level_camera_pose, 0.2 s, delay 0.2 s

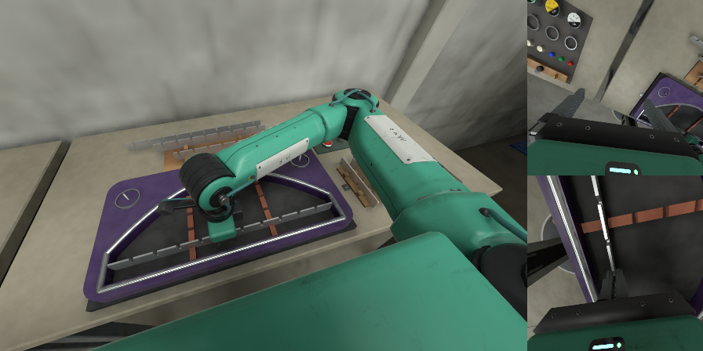R -89 454 194, 0 100 1, -29 -1 96, 4. L -644 154 193, 0 100 0, 82 0 57, 110. Base. Head -17 50. Camera 1348, 0 77 64, 100 0 0
R478613299500600501471499596004 L339539298500600500582500557110 B500500500 E500500

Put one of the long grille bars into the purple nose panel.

R478614298500600501471499596022
